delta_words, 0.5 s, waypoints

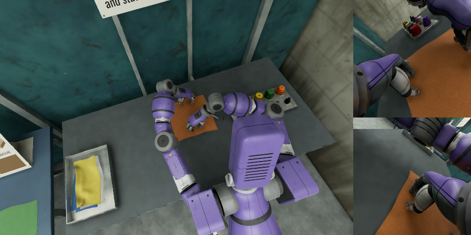R 36 975 443, 0 100 0, -95 0 -30, 24, tips 16 31 122, 23 72 125, 6 69 123, -10 40 63. L -15 974 612, 1 100 1, -96 1 -29, 41, tips 15 -19 124, 23 -75 126, 6 -74 125, -10 -41 66. Base. Camera 989, -7 88 47, 100 8 0

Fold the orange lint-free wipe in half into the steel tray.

R left 1 away 1 tipaway 0 close 2t499501502i501501501m500494502r500500503 L away 1 tipaway 0 close 11t500494500i500501499m500509500r500500500 B500500500
